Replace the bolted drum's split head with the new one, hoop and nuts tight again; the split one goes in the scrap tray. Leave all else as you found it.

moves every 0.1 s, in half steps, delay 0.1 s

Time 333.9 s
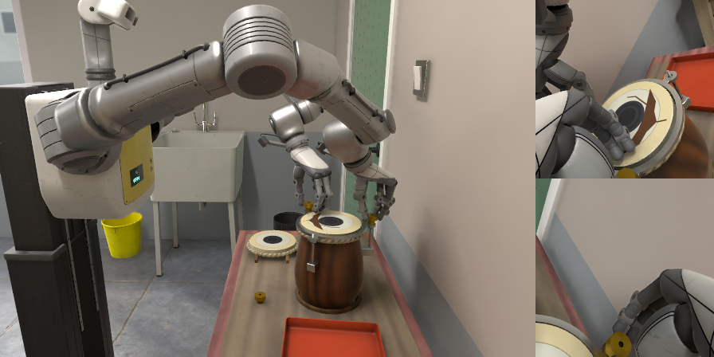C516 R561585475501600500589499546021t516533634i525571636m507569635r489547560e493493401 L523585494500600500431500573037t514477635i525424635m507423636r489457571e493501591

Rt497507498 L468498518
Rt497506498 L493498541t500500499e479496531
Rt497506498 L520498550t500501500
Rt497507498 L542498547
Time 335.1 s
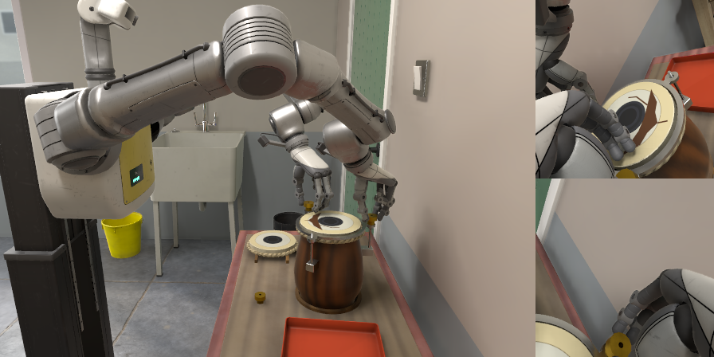C516 R561585475501600500589500546021t515531634i526570635m507568635r489547560e493493401 L523585493500600499431500573037t514477634i525424635m507424635r489457571e493499591

Rt497508498m500496498 L468500520t500497500
Rt497507498 L493498541t500499500
Rt497507498 L520498550t500501500
Rt497506498 L540500550m500501500
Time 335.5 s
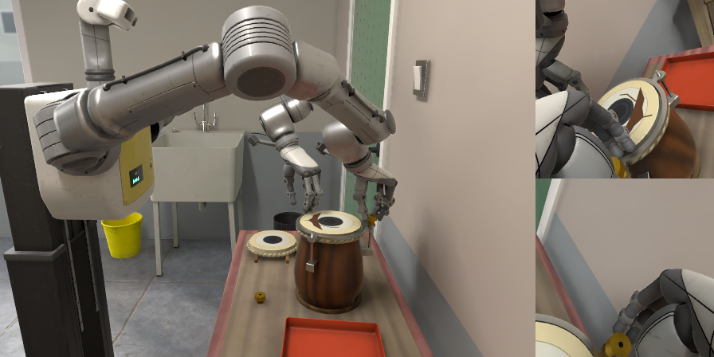C516 R561585475501600500589499546021t516532634i525570635m507568635r489547560e493493401 L521585500501600499432501573038t514475634i525424635m508417636r489457571e489499597

Rt497507498 L550502534m499507499
Rt497507498 L548502514m499506499
Rt497509497m500495498 L526500485i499505499m500501500
Rt497510497 L501496460i500501500e525496459
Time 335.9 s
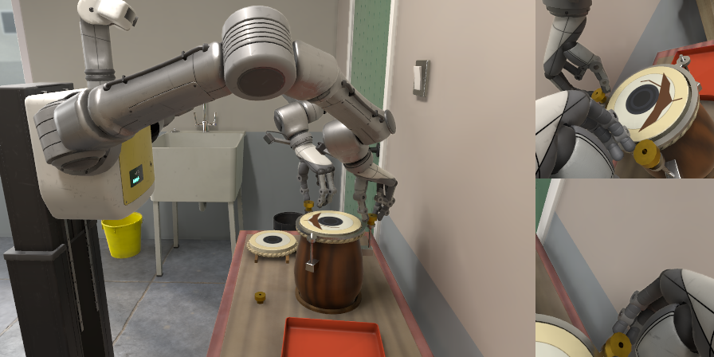C516 R561585475500600500589500546021t515531634i525569635m507568635r489547560e493493401 L530585503500600499431500573035t514475634i526424635m507424635r489457571e489501598

Rt497512497i499494498m500494498 L474496447
Rt497513497i499493498 L454496449i500499500
Rt497513497 L444498466t501495500
Rt497513497 L448498488t501492499
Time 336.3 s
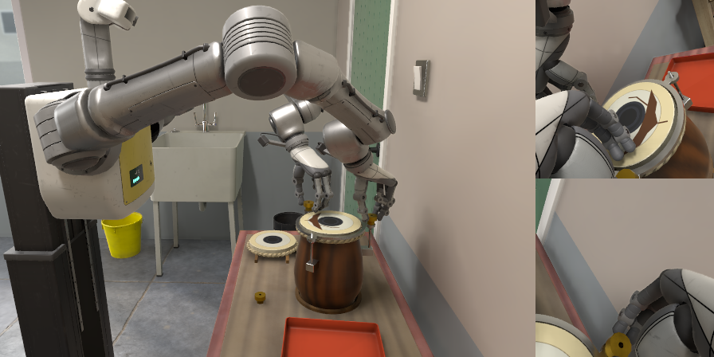C516 R561585475500600500589500546021t516532634i525569635m507568635r489547560e493493401 L523585494500600500431500573037t514477634i526424635m507424635r489457571e493498590

Rt497511497i499494498 L468498518t500497500
Rt497510497m500495498 L493498541t500499500
Rt496508498i499494499 L520500552t500501500
Rt496508498i500495499 L542500549
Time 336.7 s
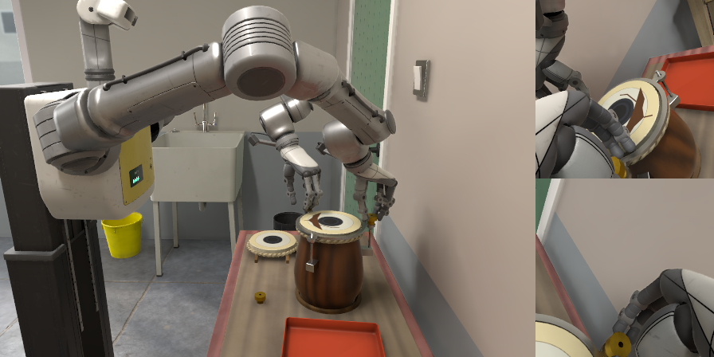C516 R561585475500600500589500546021t516532634i525570635m507568635r489547560e493493401 L521585500501600499432501573038t514474634i525424635m508417637r489457571e489498597

Rt496507498 L550500534m498508498
Rt496507498m500496499 L546500517e504506498
Rt496506498 L527500505i499505500m500501500
Rt496507498i499496499m500497499 L508498499i500501500m500499500
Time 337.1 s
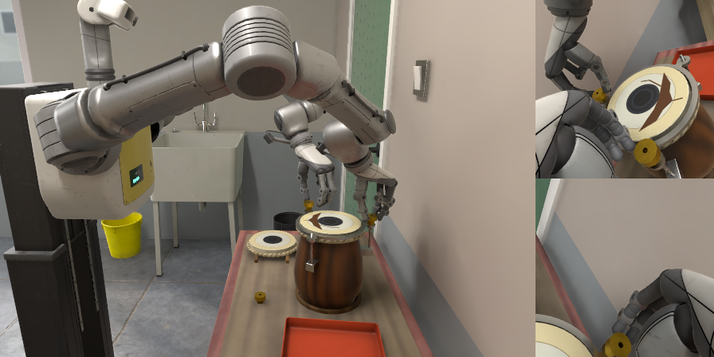C516 R561585475500600500589500546021t515531634i526569635m507568635r489547560e493493401 L530585504500600499431500573035t514475634i525424635m507424635r489457571e488499598

Rt496507498i499497499 L498498498
Rt496506498 Lm500499500
Rt496507498i499496499 L498498496
Rt497508498m500496499 L495498478
Rt497510498i499495499m500495499 L491498459
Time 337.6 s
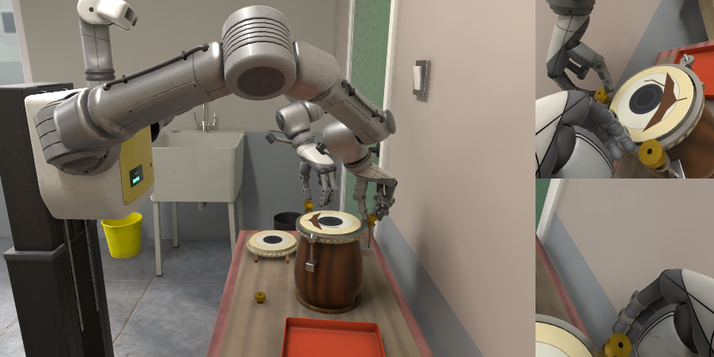C516 R561585475500600500589500546022t515531634i525570635m507568635r489547560e493493401 L530585504500600500431500573036t514475634i526424635m507423635r489457571e489499597

Rt497510497m500495498 L474498449502500500500
Rt497510498 L454498451
Rt496508498m500496498 L444496466t501495500
Rt496507498i500496499m500497499 L448498488t501492499
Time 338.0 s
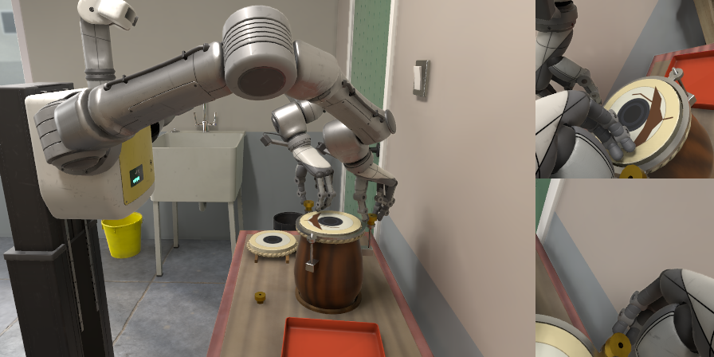C516 R561585475500600500589500546021t515531634i525569635m507568635r489547560e493493401 L524585494500600500431500573039t514479634i526424635m507423635r489457571e493497590

Rt496506498i500496499 L468498518t500498500
Rt497505499 L493498541
Rt497505499i499496499m500497499r500499501 L520498552e476502539
Rt497505499 L540500550e480504535
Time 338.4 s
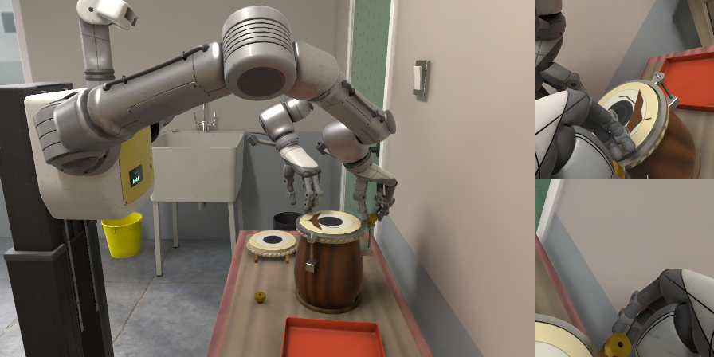C516 R561585475500600500589500546022t515531634i526570635m507568635r489547560e493493401 L520585499500600500431500573038t514475634i526424635m508419636r489457571e489497596

Rt497505499i499497499 L550502534m499508499e494510515
Rt497504499r500500501 L548502514m499506499
Rt497504499 L526500483i499505499m500501500
Rt497505498r500500501 L501496458i500501500
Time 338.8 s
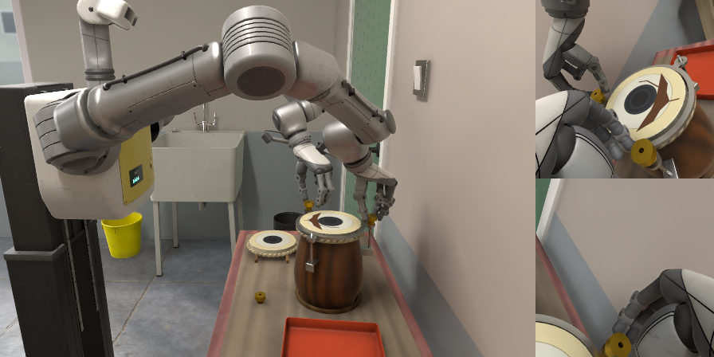C516 R561585475500600500589500546022t515531634i525570635m507568635r489546561e493493401 L530585504500600500431500573035t514475634i526423635m507424635r489457571e489498596

Rt497506498 L474496447
Rt497507498 L454498451
Rt498509498i500496499m500496499r500500499 L444498468
Rt498511497i500495498m500495498 L448498488t501493499
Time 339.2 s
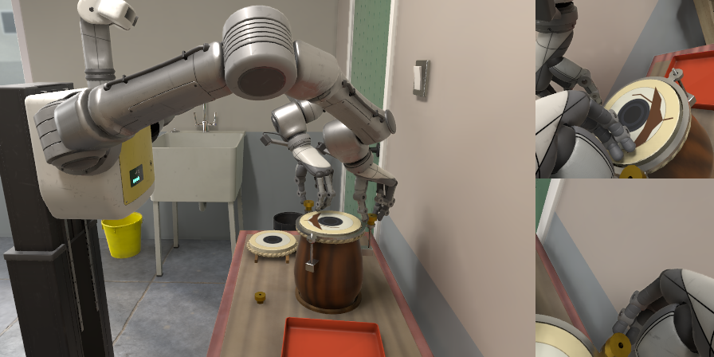C516 R561585475500600500589500546022t515531634i525570635m507568635r489546562e493493401 L524585494500600500431500573039t514478635i526424635m507424635r489457571e493497590

Rt498510498 L468498518
Rt497509498r500501499 L493498541t500499500e480498533
Rt497509498i499494499 L520498552e476498537
Rt497509497 L542498549t500501500
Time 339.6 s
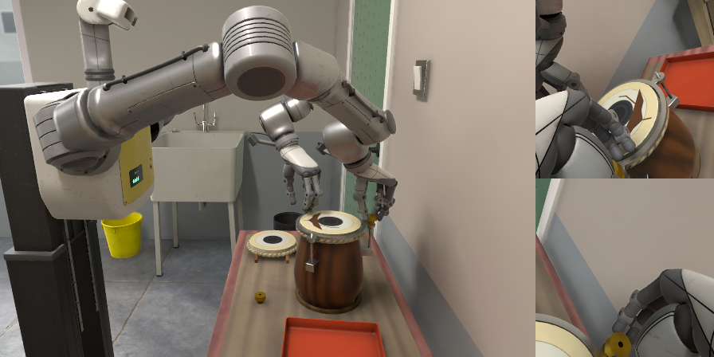C516 R561585475500600500589500546021t516532634i526570635m507568635r489547561e493493401 L520584499500600500432500573037t514474634i526424635m508418636r489457571e489496595

Rt497509498 L550502534m499508498
Rt497507498 L546502513m499506499
Rt497507498i499495498m500496498 L526500485i499505499m500501500
Rt497507498i499496499m500497499 L503498459i499501500
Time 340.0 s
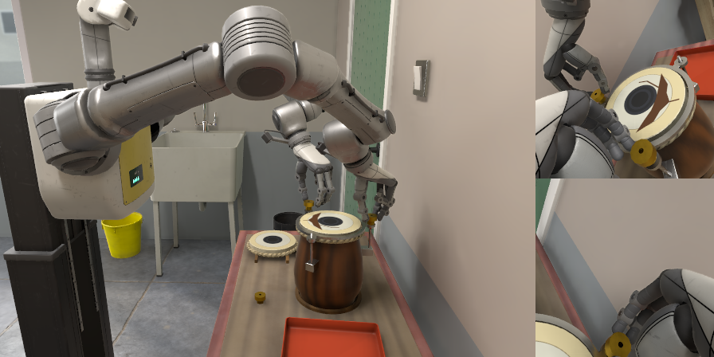C516 R561585475500600500589500546021t515531634i526569635m507568635r489547560e493493401 L530585504500600500431500573035t514475634i526423635m507425635r489457571e489498596

Rt497507498i499497499 L474498447m500499500
Rt497508498 L454498449i500499500
Rt497508498 L444496466
Rt497508498m500496499 L448498490t501493500e501490492
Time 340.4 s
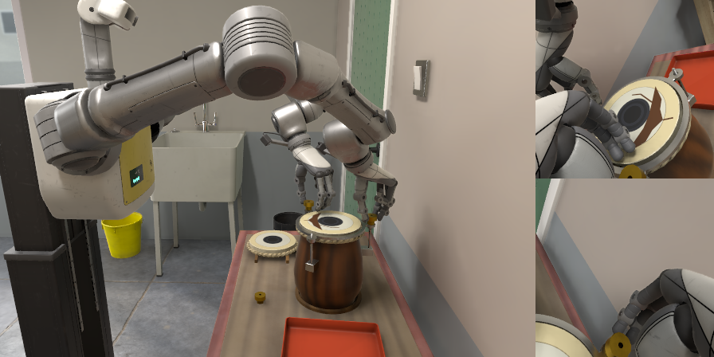C516 R561585475500600500589500546022t515531634i526570635m507568635r489547560e493493401 L524585494500600500431500573039t514479634i525424635m507424635r489457571e493496589

Rt497508498i499496499 L468498518e490492515
Rt497508498 L493498541t500499500e480500533
Rt497507498 L520498552e477506541
Rt497507498 L542498549e482510534
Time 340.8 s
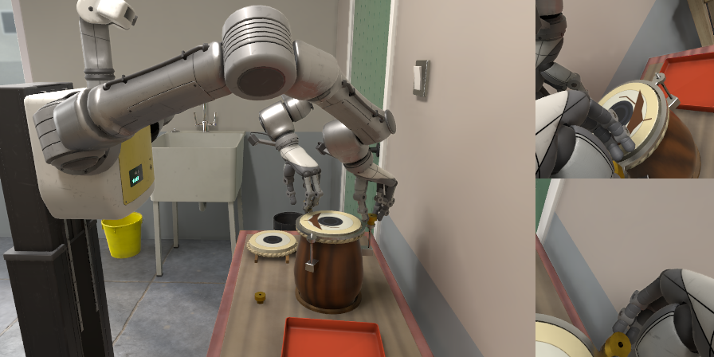C516 R561585475500600500589500546021t515532634i525570635m507568635r489547560e493494401 L520584499500600500431500573037t514474634i526423635m508419636r489457571e489495595

Rt497507498 L550502534m499508498
Rt497506498 L546502517i499506500m500505499
Rt497506498 L529500505i499505500m500501500
Rt497507498 Li500501500
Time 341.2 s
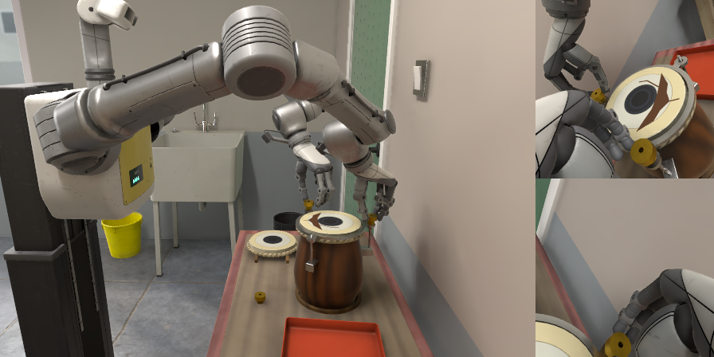C516 R561585475500600500589500546022t515531634i525570635m507568635r489547560e493493401 L530585505500600500431500573035t514475634i526423636m507424635r489457571e488497597

Rt497509498 Lm500499500
Rt497510498i500495499m500496498
Rt498508498i500496499 L493498495
R496498500500504500500t499502500i500499500m500499500 L475498477
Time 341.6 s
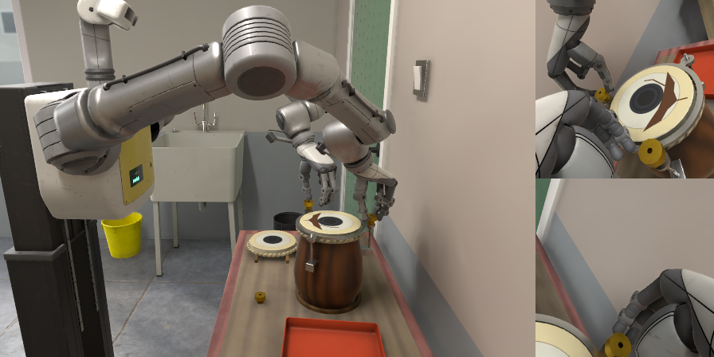C516 R561585475500600500589500546021t515531634i526570635m507568635r489547560e493493401 L530585505500600500431500573035t514475634i526424635m507423635r489457571e488497597

Rt500499500i499500500m500500501 L457496463t500499500i500502500m500501500
R494498501500498500500i499501500m500501500 L466496470500504500500t501495500i500505500m500504500
R496498500500490500500t500499500i500501500 L486498487500506500500i500505500
R498500500500486500500i500501499m500501499 L496500498500502500500t501496500i500505500m500504500
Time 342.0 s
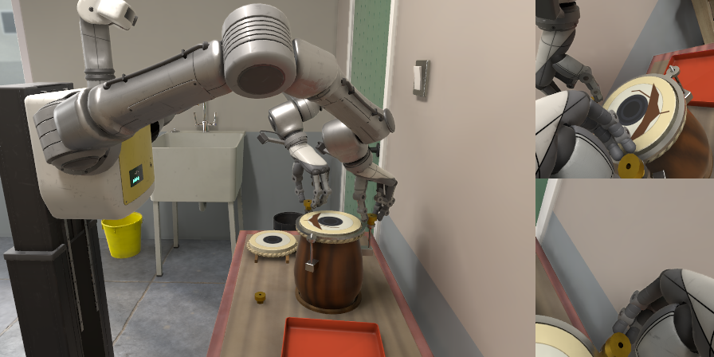C516 R560585475500600500589500546024t515530634i525571635m507570636r489547560e493494401 L524584499500600500433500574029t515472634i526427636m507426635r489457571e490496594

R500498496500488500500t499497500i500503500m500502500 L498500502500494500500t501496500i500504500m500504500
R509498473500500500500t499495500i500505500m500507500r500499503 Lm500504500
R518498452500512500500m500507500r500497506 Lt500497499m500501499
R514498462502512500500t500498500m500504500r500497507 Lt500493498i499504499m500502499r500499498
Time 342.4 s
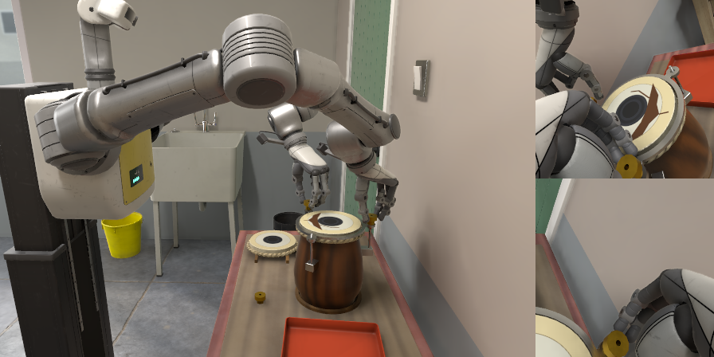C516 R562585471500600500587500549032t515526634i525575635m507574635r489546562e492497396 L525584499500600500431500572023t515469634i526431636m507429635r489457571e490495593

R504498485r500498507 Lt501490497i499505498m500504498r500500497
Lt500491497r500500497
R498498500r500500503 Lt501490497i499506498m500505498r500500497
Lt500490498r500500497
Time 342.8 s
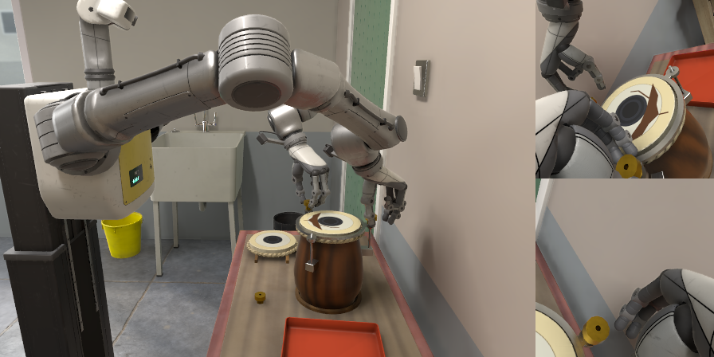C516 R564585468500600501589500546035t514525634i525576635m507577635r489543570e492497395 L525584499500600500431500572021t516467633i526431635m507429635r489456568e490495593

Lt500491498r500500497
R486498504 Lt500490498r500499497
R467498510 Lt500490498r500499497
R457498527 Lt500490498r500499497
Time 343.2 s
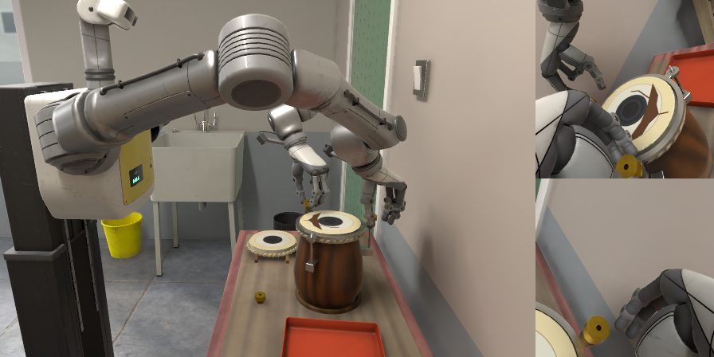C516 R562585468500600500589500546035t514525634i525576635m507577635r489544571e491495395 L525585499500600500431500572021t516468634i526431635m507430634r489456564e490495593

R457496549e505472546 Lt500490497m499504499
R467498562e513482557 Lt500490497r500499498
R483500560i500490499 Lt500489497
R508500537i500497500m500493498 L496498498t500490497m500504499r500498499
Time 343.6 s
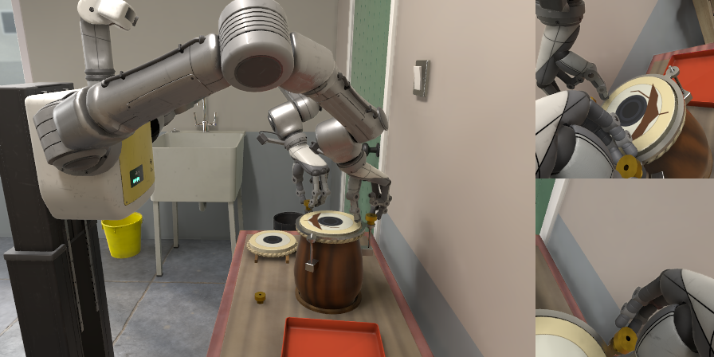C516 R556585478500600500589499546037t514525634i525577635m507580636r489544571e493490405 L525584499500600500431500573021t516468634i526432635m506430635r489455561e490495593

R531498506i501500500 Lt500490498
R539500475500500500500i500501500 Lt500490498
R538500449i500501500m500500501 Lt500490498
R523498439 Lt500490497
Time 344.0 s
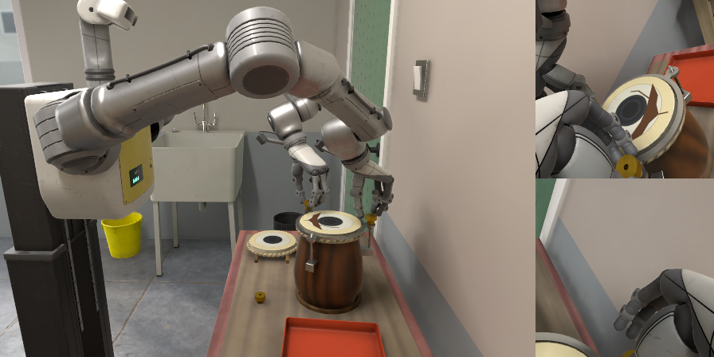C516 R562585479499600500589501546039t514521634i526576635m507576635r489544571e494496402 L525584499500600500431500572021t516467634i526431635m506430635r489453560e490495593

R505498441 Lt500490497
R481500462 Lt500490497
R461498493 Lt500490497
R455496525 Lt500489497
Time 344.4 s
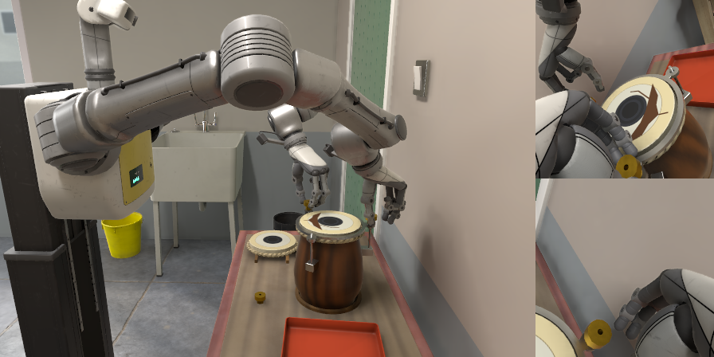C516 R562586468500600500589500546035t514525634i526576635m507576636r489544571e491495395 L525584499500600500431500572021t516468634i526432635m506430635r489453560e490495593

R458496551e505474544 Lt499490497
R467498564i501493499e512484555 Lt499490497e502498496
R485498560i500490499m501497499e518502550 Lt499489497
R508500535i500497500m501492498 Lt499489497
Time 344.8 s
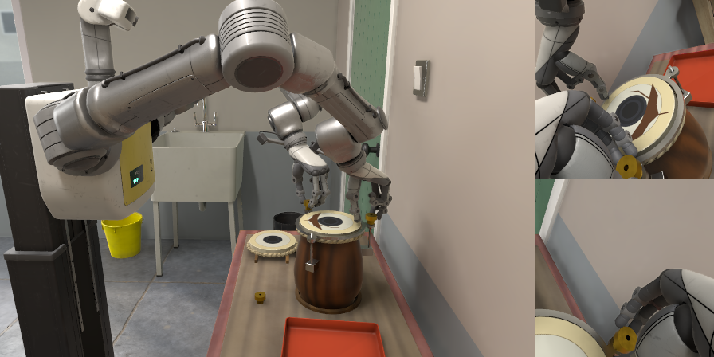C516 R556585479500600500589500546037t514525634i526577635m507580637r489544571e493490405 L525584499500600500431500573021t516468634i526432635m506430635r489453560e490495593

R531500506i499500500m500497499 Lt499490497
R539500475i500501500m499500500 Lt499490498
R536498449i500501500m500501500 Lt499490498
R523498439m500501500 Lt499490498
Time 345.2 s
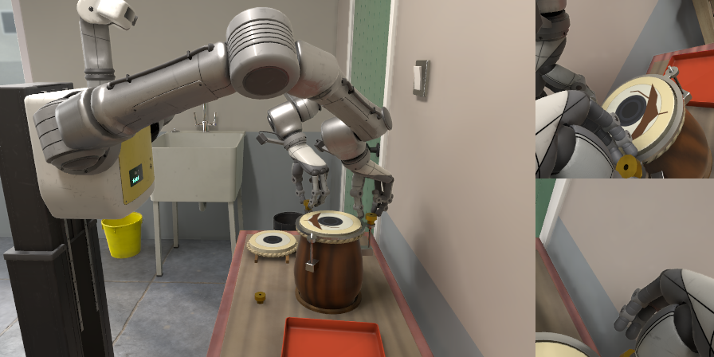C516 R562585478499600500589501546039t514521634i525576635m507576635r489544571e494496402 L525584499500600500431500573021t516468634i526432635m506430635r489453560e490495593

R505498443 Lt499490497
R484498464 Lt499490497
R463498492 Lt499489497
R454498523e496474519 Lt499489497
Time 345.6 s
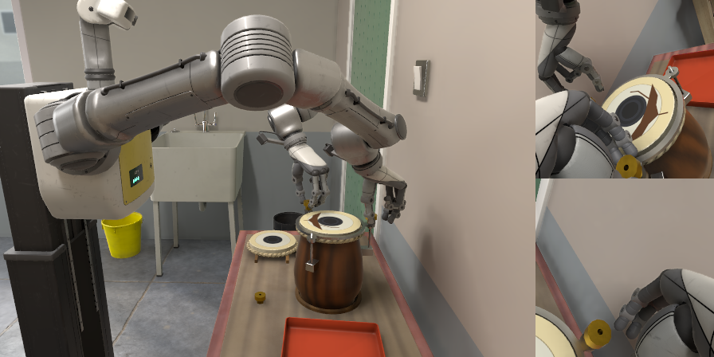C516 R562585469500600500589500546035t514525634i526576635m507576635r489544571e492495395 L525584499500600500431500572021t516468634i526432635m506430635r489453560e490494593

R457496549e505472544 Lt499489497
R467498564 Lt499489497
R485498560i500490499 Lt499489497
R506500538i500497500m501492499 Lt498489497
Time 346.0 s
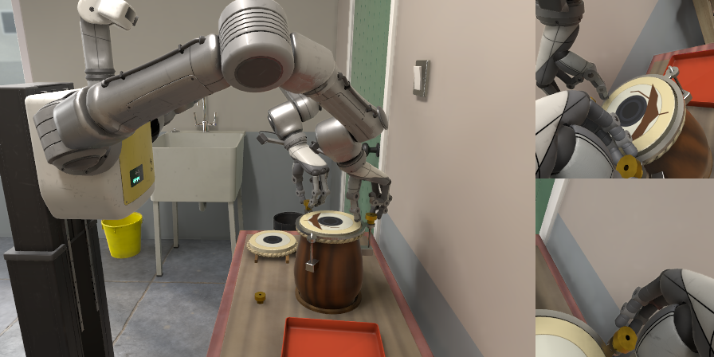C516 R556585479500600500589500546038t514525634i526577635m507581636r489544571e493490405 L525584499500600500431500573021t516468634i526432635m506430635r489453560e490494593

R531498506i500499500 Lt498489497
R539500475i500501500m500499500 Lt498490497
R536500449m500501500 Lt498490497
R523498439i500501500 Lt498490497
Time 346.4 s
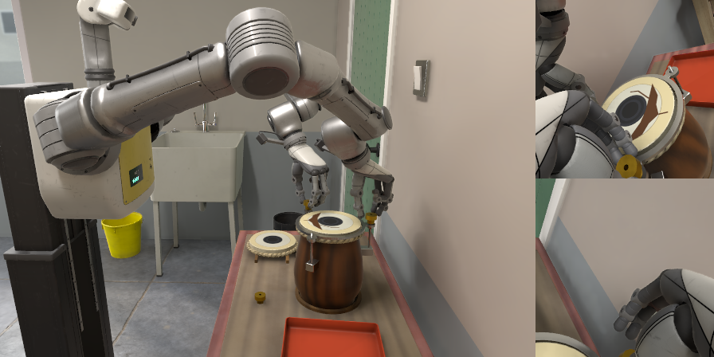C516 R562585479499600500589501546038t514521634i526576635m507576635r489544571e494496402 L525584499500600500431500573021t516468634i526432635m506430635r489453560e490495593

R505498441 Lt498490497
R493498461 Lt498490497
R492498483 Lt498489497
Lt498489497i499505499
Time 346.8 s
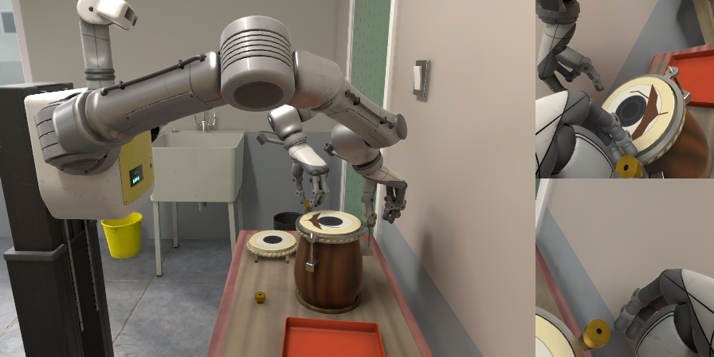C516 R564585468500600500589500546035t514525634i526576635m507577636r489544571e492497395 L525584499500600500431500572021t516468634i526432635m506430635r489453560e490495593

Lt498489497
Lt498490497
R486498504 Lt498490497
R467498512e497482512 Lt497490497
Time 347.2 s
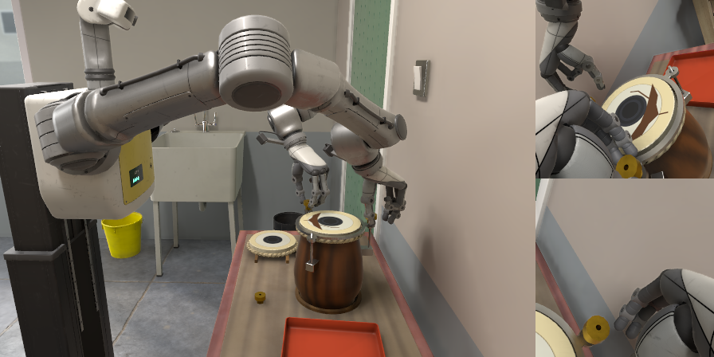C516 R564585468500600500589500546035t514525634i526576635m507577636r489544571e492497395 L525584499500600500431500572021t516468634i525432635m506430635r489453560e490495593

R457496529 Lt497490498
R457496549 Lt497489498
R467498562 Lt497489497
R485498560i500491499m500496499 Lt497489497i500504499
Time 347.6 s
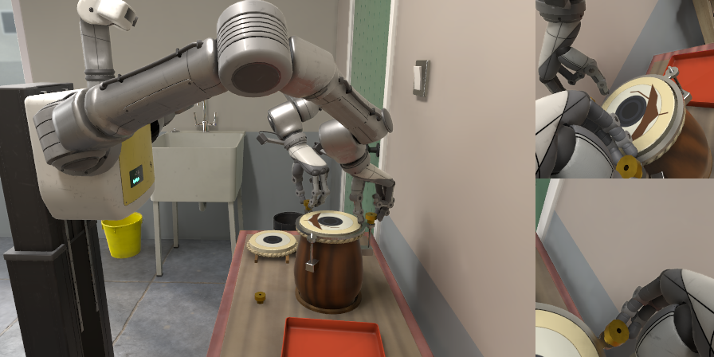C516 R557585475501600500589499545041t514525634i526580636m507583637r489544571e492490402 L525584499500600500431500572021t515468634i525432635m506431635r489453560e490495593

R508500537i500497500m500492498 Lt497489497
R531500506i500499500m500498499 Lt497490497
R541500475i500501500 Lt497490497
R539498451 Lt497490497
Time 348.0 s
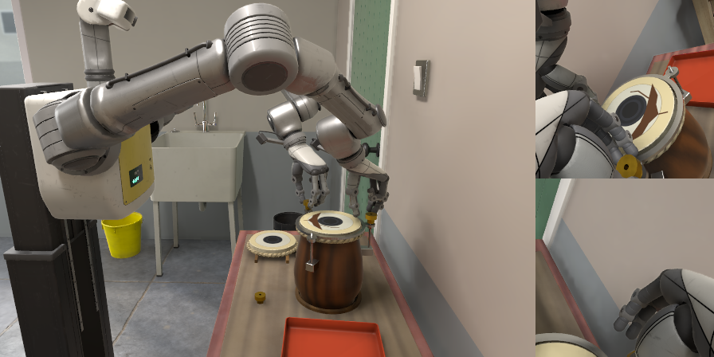C516 R560585481500600500589500546034t514525634i526575635m507576635r489544571e495495404 L525584499500600500431500573021t516468634i526432635m506430635r489453560e490495593

R523498439t500501500 Lt497490497
R505498439t501507499e489510457 Lt497490497i499505498
R481498462 Lt497490497
R463496492t500501500 Lt497490497i499505499
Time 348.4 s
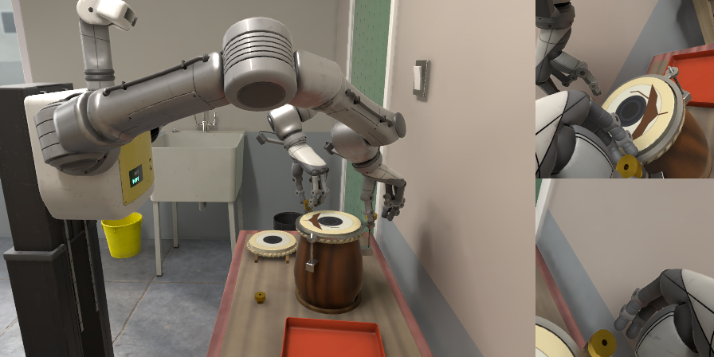C516 R564585469500600500589500546035t514525634i526576635m507576635r489544571e492496396 L525584499500600500431500572021t516468634i526432635m506430635r489453560e490495593

R454498523 Lt497489497i499504499
R457498549 Lt497489497
R467500562 Lt497489497
R485500560i500491499m500497500 Lt497489497
